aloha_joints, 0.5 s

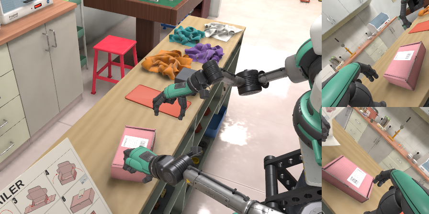R joints 54 17 -48 109 17 -94 47, 537 -7 174, 13 2 -99, 99 10 14, 70, tips 15 4 125, 24 89 125, 6 89 125, -10 41 66, -22 39 60. L joints 89 74 -94 105 86 -23 -3, 573 251 141, 29 -17 -94, -79 51 -34, 56, tips 15 -11 124, 24 -82 125, 6 -82 125, -10 -40 66, -22 -39 60. Torso joints 251. Base. Camera 388 890 873, 16 -79 -59, -97 -23 5
[1.551, 1.289, -1.639, 1.829, 1.509, -0.396, -0.045, 0.58, 0.015, -0.011, 0.124, 0.024, -0.082, 0.125, 0.006, -0.082, 0.125, -0.010, -0.040, 0.066, -0.022, -0.039, 0.060, 0.944, 0.298, -0.831, 1.900, 0.288, -1.644, 0.815, 0.73, 0.015, 0.004, 0.125, 0.024, 0.089, 0.125, 0.006, 0.089, 0.125, -0.010, 0.041, 0.066, -0.022, 0.039, 0.060, 0.251, 0.000, 0.000, 0.000]

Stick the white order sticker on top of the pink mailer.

done
